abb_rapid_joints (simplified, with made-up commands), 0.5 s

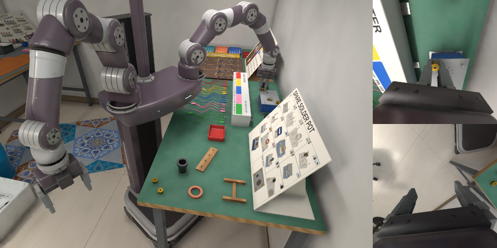R joints 60 13 38 96 0 33 -60, 239 -498 940, 0 0 -100, 0 100 0, 94. L joints 68 41 28 73 0 39 -136, 233 615 877, 0 0 -100, 93 37 0, 19. Torso joints 722. Base. Camera 756 -555 1482, -57 58 -58, 71 70 0
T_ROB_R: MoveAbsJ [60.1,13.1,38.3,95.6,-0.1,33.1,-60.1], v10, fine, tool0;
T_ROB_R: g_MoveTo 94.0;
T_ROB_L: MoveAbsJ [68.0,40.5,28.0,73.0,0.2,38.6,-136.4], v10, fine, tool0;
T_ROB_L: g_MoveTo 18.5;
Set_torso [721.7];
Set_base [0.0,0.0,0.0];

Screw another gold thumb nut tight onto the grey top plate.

T_ROB_L: MoveAbsJ [68.0,40.7,27.8,72.8,0.0,38.9,-153.8], v10, fine, tool0;
T_ROB_L: g_MoveTo 33.5;
Set_base [0.2,0.0,0.0];
